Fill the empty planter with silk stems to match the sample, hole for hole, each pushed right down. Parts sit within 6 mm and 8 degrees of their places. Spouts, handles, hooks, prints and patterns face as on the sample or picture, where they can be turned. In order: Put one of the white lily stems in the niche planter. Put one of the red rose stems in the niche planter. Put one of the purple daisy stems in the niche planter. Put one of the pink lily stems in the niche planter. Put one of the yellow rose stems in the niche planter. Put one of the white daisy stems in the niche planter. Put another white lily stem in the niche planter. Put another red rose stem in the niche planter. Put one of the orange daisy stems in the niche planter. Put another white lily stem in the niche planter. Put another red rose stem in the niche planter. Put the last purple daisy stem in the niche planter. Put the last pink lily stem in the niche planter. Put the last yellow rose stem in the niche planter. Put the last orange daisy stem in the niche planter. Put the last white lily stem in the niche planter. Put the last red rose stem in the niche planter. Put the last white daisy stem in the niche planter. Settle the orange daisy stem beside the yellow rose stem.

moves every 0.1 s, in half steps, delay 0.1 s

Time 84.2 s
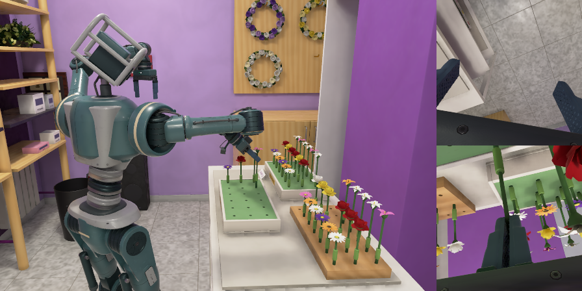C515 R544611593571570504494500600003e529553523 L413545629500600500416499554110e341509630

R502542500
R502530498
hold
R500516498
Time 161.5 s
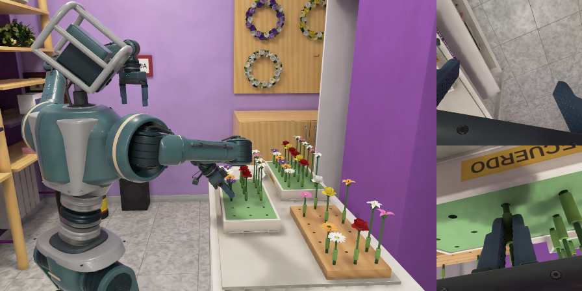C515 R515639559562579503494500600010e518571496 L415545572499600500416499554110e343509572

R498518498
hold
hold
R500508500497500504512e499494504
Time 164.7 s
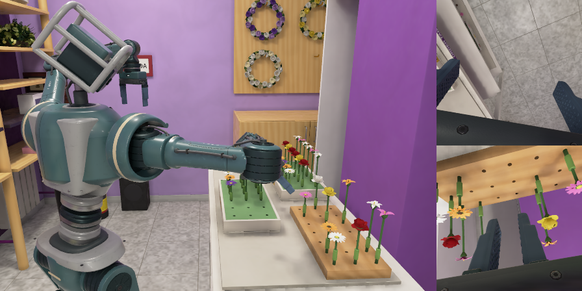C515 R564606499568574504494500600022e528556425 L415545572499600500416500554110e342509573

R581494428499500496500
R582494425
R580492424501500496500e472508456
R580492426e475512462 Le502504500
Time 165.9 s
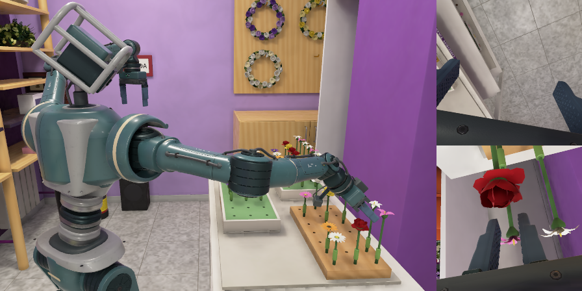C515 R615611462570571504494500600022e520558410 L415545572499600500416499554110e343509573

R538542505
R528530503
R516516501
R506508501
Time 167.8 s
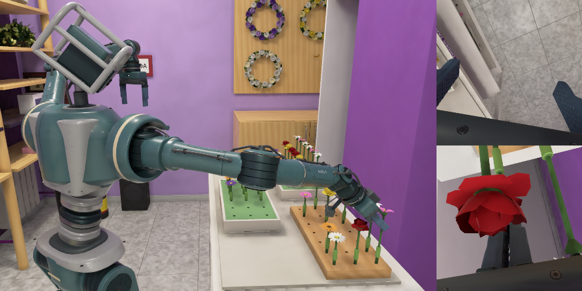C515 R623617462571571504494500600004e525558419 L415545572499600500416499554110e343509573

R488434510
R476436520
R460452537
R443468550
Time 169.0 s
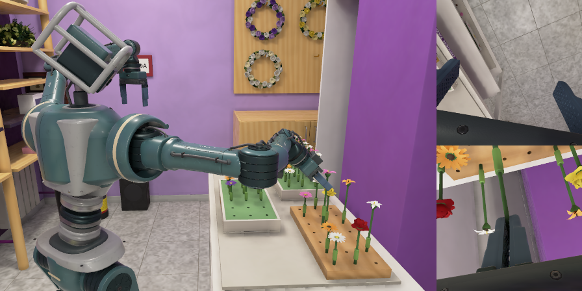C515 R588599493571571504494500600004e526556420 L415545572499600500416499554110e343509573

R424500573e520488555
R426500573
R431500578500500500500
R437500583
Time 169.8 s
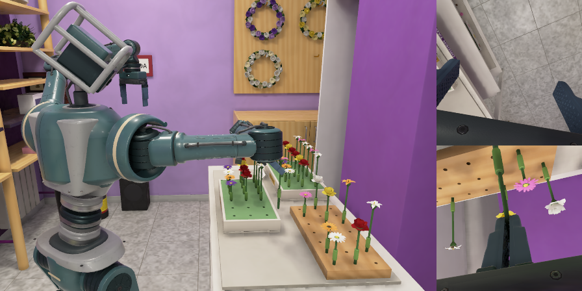C515 R557599528570571504494501600004e533552453 L415545572499600500416499554110e343509572

R462508568e489498577
R470516549
R484518527
R494510511
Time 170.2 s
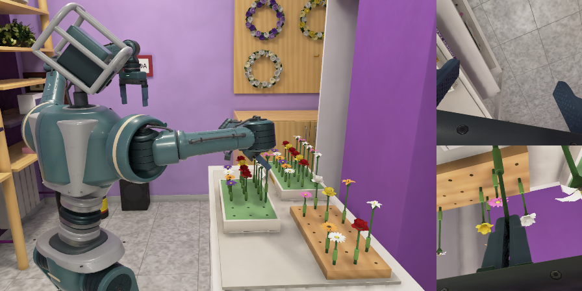C515 R549602543570571504494501600004e531552470 L415545572499600500416499554110e343509572

R498506502
R500502500
hold
hold
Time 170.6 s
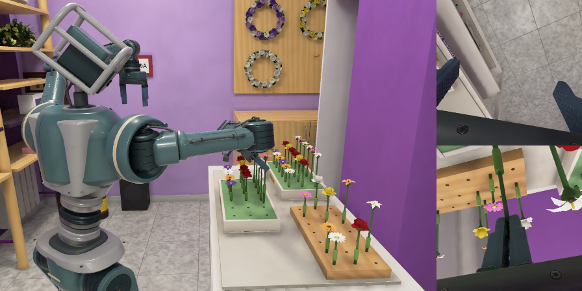C515 R548603544570571504493501600004e530552471 L415545572499600500416499554110e343509572

R502508500
R502516500
R500522502
R500524502
R500532500
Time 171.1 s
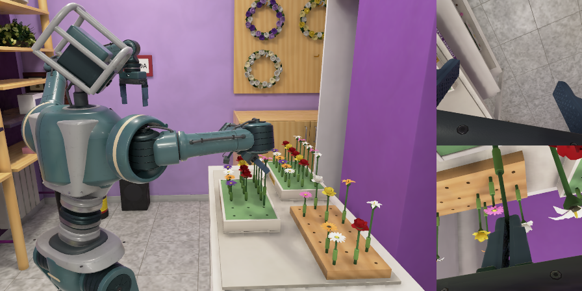C515 R548606544570571504493501600004e530554472 L415545572499600500416499554110e343509572

R500540498
R500546498
R500550500
R502542500
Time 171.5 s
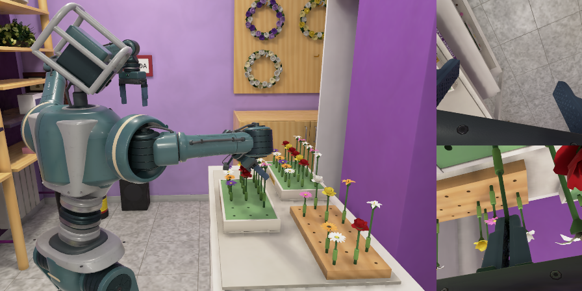C515 R548613544571571504494500600004e530557473 L415545572500600500416500554110e343509572

R502532498
R500520498
hold
hold
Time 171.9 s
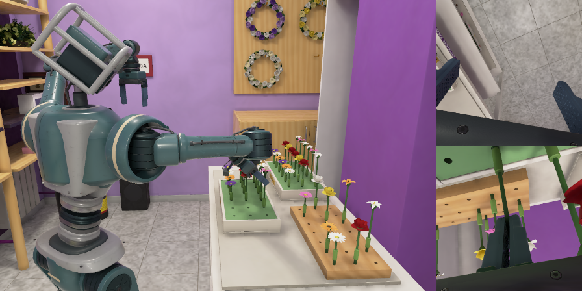C515 R548618544571570504494500600004e530560473 L415545572500600500416500554110e343509572

R502516498500500502500
hold
R502514498500500502519
R502508498
R502500498e500494500
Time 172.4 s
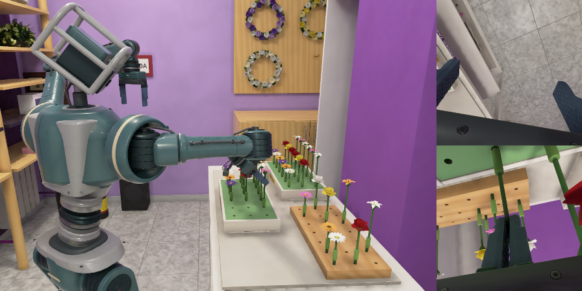C515 R548619544571571504494501600008e530560473 L415545572500600500416500554110e343509572

Re500490502
R498494500
hold
R500496502
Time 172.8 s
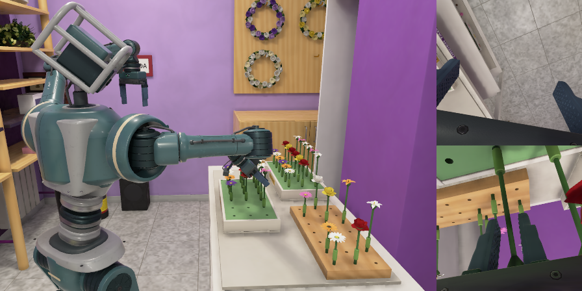C515 R548618544570571504494500600022e530559473 L415545572499600500416499554110e343509572

R494492499
R484484499
R470470498
R458458498
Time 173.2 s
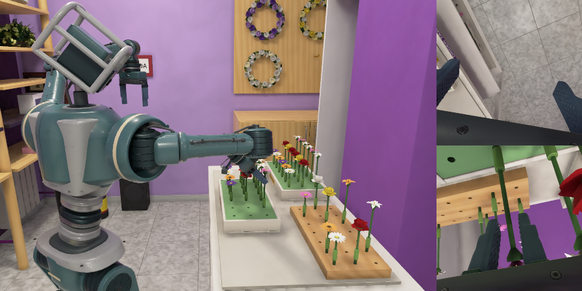C515 R545615544570571504494500600022e530558473 L415545572499600500416499554110e343509572

R452448497
R454444493
R478450487e502472492
R510458480
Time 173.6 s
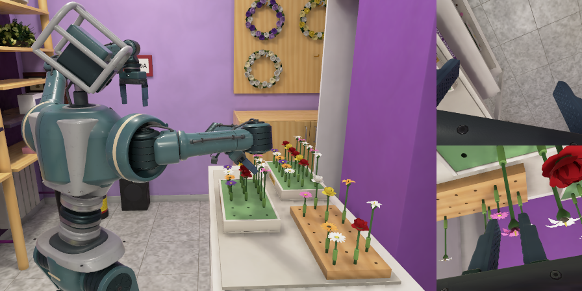C515 R536604543570571505493500600022e530554474 L415545572499600500416499554110e343509572

R549472471
R576486464
R589502463
R591516461
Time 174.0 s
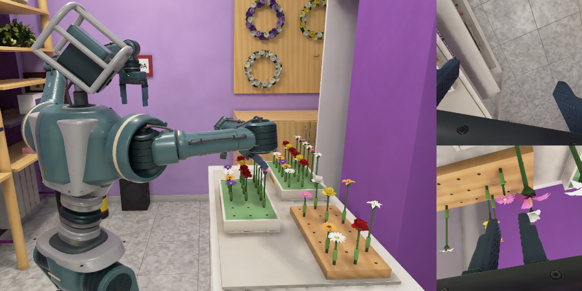C515 R548598536570571504494500600022e532551465 L415545572499600500416499554110e343509572

R591528461e505506446
R587536462
R587538462
R585540464500500500500
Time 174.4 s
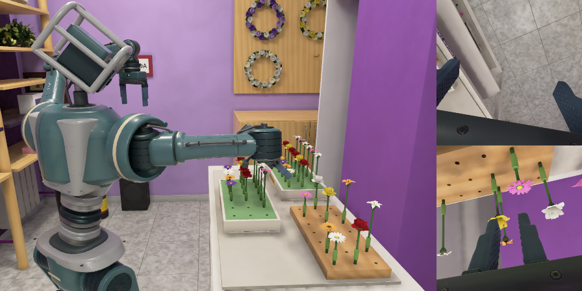C515 R568605528570571504494500600022e533553453 L415545572500600500416499554110e343509572

R584542468
R576544476
R569546483
R559546491500500500500e501508515
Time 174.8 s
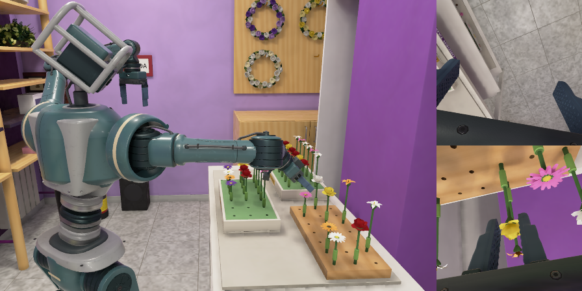C515 R586614521570571504494501600022e533557448 L415545572499600500416499554110e343509572

R553550498
R550548504
R542546504
R536538503
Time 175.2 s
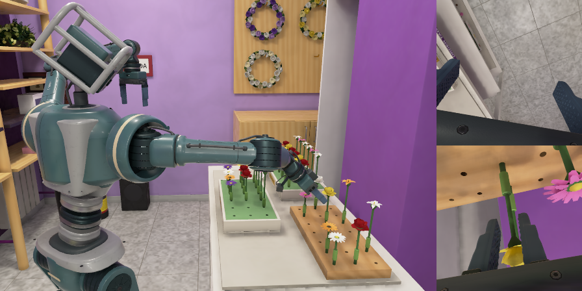C515 R598625521570571504494501600022e533560453 L415545572499600500416499554110e343509572

R524526503
R514516503
R506506501
hold
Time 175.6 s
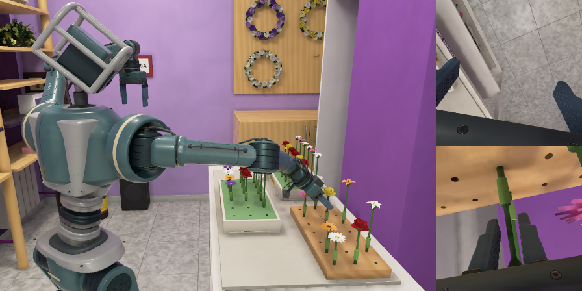C515 R603630521570571504494500600022e533563457 L415545572499600500416499554110e343509572

R500500500
hold
R500500500500500500478
hold
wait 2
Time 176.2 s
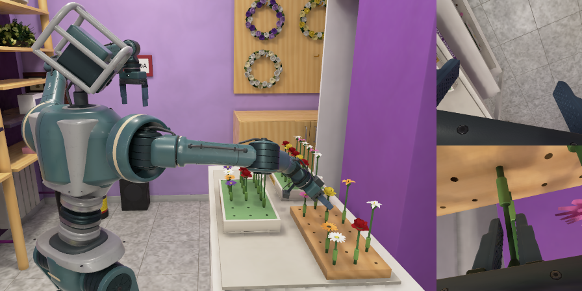C515 R603630521571571504494500600012e532564457 L415545572499600500416499554110e343509572

hold
hold
hold
R500492500
R500478500
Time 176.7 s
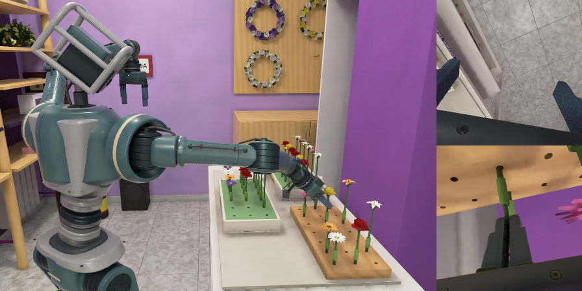C515 R603630521570571504494500600004e532564457 L415545572499600500416499554110e343509572

R500458500
R498442502
R485436501
R468440506e502472482
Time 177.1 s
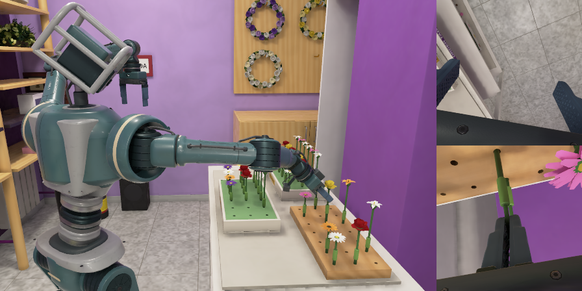C515 R603622521571571504494500600004e533561455 L415545572499600500416499554110e343509572

R445456510e503476482
R424472512e499484485
R409484515
R399490517
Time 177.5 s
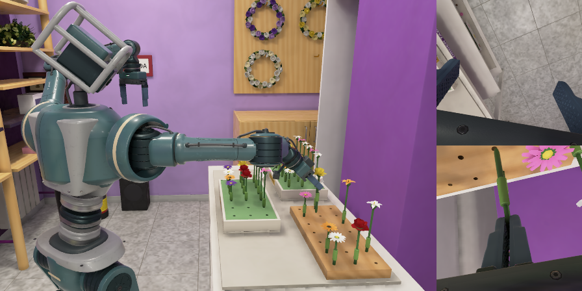C515 R591612523571571504494500600004e533556451 L415545572499600500416499554110e343509572

R396494518
R396496518
R395500518e499496524
R396500518e499494535
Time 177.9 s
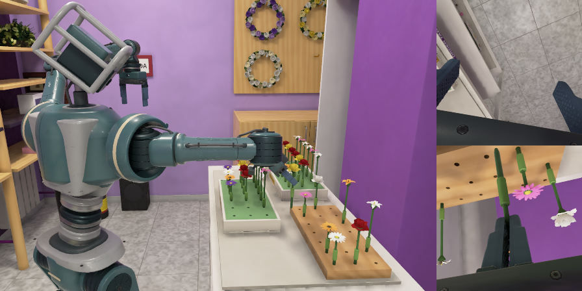C515 R568610527571571504494500600004e533556452 L415545572499600500416499554110e343509572

R398500523e499500545
R401502527e495502554 Le498496500
R413504538500500500500e490502569
R425506548e488504573
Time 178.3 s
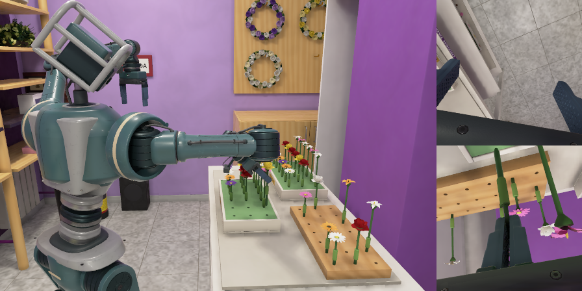C515 R546610532570571504494501600004e532555461 L415545572499600500416499554110e342508573

R446510548e484506568
R463514542
R480514527
R494512511
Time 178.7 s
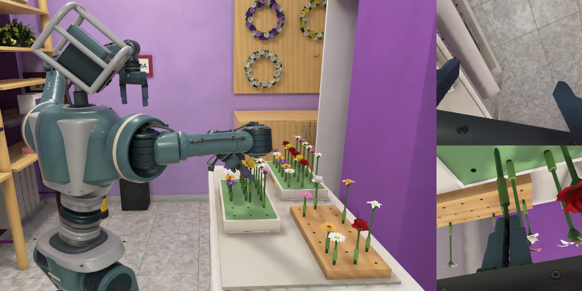C515 R533612542570571504494501600004e529557476 L415545572499600500416499554110e343509572

hold
R500502500
hold
hold
R502510500
